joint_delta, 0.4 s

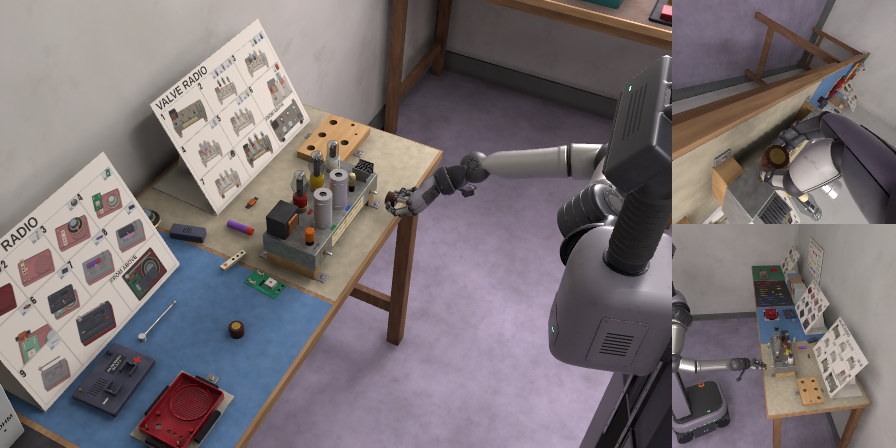R joints 122 117 40 104 -59 -22 -144, 432 -443 61, 82 -39 -42, 31 92 -25, 24, tips 12 20 104, 20 56 105, 6 57 105, -8 36 47. Torso joints 767. Base. Camera 367 869 1289, 11 -70 -71, -99 -16 1

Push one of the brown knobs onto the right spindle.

R536483471471517497479485t503530489i498484495m499487495r500500500 B500500500
